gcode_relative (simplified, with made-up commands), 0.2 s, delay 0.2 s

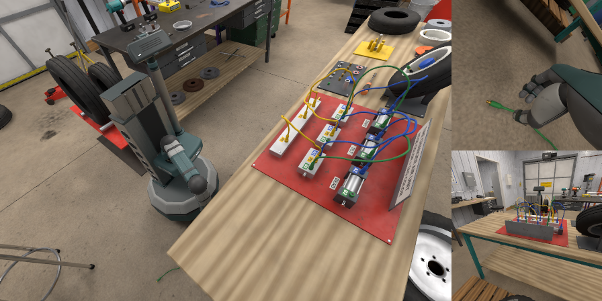R 448 -151 101, -5 -2 -100, 94 -35 -4, 24, tips 16 27 124, 24 66 125, 6 67 125. Base. Camera 833 -446 1570, -39 49 -78, 84 53 -8

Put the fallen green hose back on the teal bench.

G91 G1 X0.5 Y-0.2 Z-0.4
